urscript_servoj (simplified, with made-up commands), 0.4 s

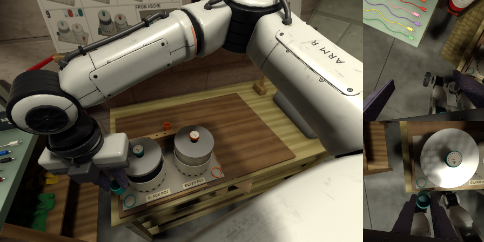R joints 106 5 -100 103 104 -78 115, 339 47 952, 0 0 -100, -33 -94 0, 30. L joints 145 68 -111 106 -62 114 -115, 350 360 1158, 0 0 -100, 42 -91 0, 128. Torso joints 360. Base. Head -26 47. Camera 142 -35 1329, 61 -30 -73, -44 -90 0
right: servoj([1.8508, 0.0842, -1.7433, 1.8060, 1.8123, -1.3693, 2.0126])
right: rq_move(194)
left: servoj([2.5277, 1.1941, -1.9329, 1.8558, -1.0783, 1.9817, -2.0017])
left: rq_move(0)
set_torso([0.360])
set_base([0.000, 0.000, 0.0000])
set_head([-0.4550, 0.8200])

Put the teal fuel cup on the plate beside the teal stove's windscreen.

right: servoj([1.7054, 0.0221, -1.9132, 1.7503, 1.6456, -1.2148, 2.0647])
right: rq_move(205)
left: servoj([2.5280, 1.1944, -1.9327, 1.8568, -1.0780, 1.9814, -2.0011])
set_base([0.000, 0.000, -0.0002])
